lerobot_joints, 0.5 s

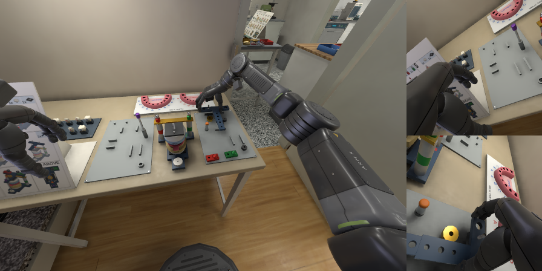R joints 97 24 -72 42 106 -78 -59, 682 -167 868, 0 0 -100, 28 96 0, 83, tips 15 -2 125, 24 93 126, 6 98 125, -10 42 56, -22 41 51. L joints 147 67 -99 135 90 -92 76, 394 248 1013, 1 0 -100, -99 -17 -1, 74, tips 15 -2 124, 24 -91 126, 7 -92 125, -10 -40 66, -21 -39 59. Torso joints 167. Base. Camera 173 -17 1247, 67 -16 -73, -20 -98 4
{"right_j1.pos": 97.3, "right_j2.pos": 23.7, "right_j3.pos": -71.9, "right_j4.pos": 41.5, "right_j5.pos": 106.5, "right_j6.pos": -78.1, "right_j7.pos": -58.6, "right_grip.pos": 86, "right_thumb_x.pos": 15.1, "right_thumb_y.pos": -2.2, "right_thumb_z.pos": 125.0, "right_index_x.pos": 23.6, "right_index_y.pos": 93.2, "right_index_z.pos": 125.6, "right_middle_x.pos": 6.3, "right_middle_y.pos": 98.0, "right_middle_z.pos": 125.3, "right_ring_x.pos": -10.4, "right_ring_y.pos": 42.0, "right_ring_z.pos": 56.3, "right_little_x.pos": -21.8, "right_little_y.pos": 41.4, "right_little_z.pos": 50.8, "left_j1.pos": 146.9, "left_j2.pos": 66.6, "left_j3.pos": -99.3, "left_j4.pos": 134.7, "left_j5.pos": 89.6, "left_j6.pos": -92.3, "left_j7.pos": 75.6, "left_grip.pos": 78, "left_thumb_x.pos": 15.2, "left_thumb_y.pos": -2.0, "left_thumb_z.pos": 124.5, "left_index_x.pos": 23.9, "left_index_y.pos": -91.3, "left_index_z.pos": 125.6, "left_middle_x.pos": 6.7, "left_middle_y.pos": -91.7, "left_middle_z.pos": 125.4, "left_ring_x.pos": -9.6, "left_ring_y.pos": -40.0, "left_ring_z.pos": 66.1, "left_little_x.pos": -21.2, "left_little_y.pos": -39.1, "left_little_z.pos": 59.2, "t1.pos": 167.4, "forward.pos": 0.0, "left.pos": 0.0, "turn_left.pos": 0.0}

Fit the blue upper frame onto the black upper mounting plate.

{"right_j1.pos": 102.1, "right_j2.pos": 23.2, "right_j3.pos": -73.0, "right_j4.pos": 41.5, "right_j5.pos": 108.2, "right_j6.pos": -81.3, "right_j7.pos": -55.6, "right_grip.pos": 71, "right_thumb_x.pos": 16.0, "right_thumb_y.pos": 21.8, "right_thumb_z.pos": 125.8, "right_index_x.pos": 22.5, "right_index_y.pos": 78.8, "right_index_z.pos": 126.3, "right_middle_x.pos": 5.5, "right_middle_y.pos": 86.0, "right_middle_z.pos": 125.3, "right_ring_x.pos": -10.6, "right_ring_y.pos": 42.1, "right_ring_z.pos": 56.3, "right_little_x.pos": -21.1, "right_little_y.pos": 40.7, "right_little_z.pos": 51.3, "left_j1.pos": 147.1, "left_j2.pos": 66.6, "left_j3.pos": -99.2, "left_j4.pos": 134.6, "left_j5.pos": 89.8, "left_j6.pos": -92.4, "left_j7.pos": 75.5, "left_grip.pos": 78, "left_thumb_x.pos": 15.2, "left_thumb_y.pos": -1.6, "left_thumb_z.pos": 124.5, "left_index_x.pos": 23.9, "left_index_y.pos": -91.4, "left_index_z.pos": 125.5, "left_middle_x.pos": 6.7, "left_middle_y.pos": -91.8, "left_middle_z.pos": 125.4, "left_ring_x.pos": -9.7, "left_ring_y.pos": -40.0, "left_ring_z.pos": 66.2, "left_little_x.pos": -21.0, "left_little_y.pos": -39.1, "left_little_z.pos": 59.2, "t1.pos": 166.5, "forward.pos": 0.1, "left.pos": -0.1, "turn_left.pos": 0.0}
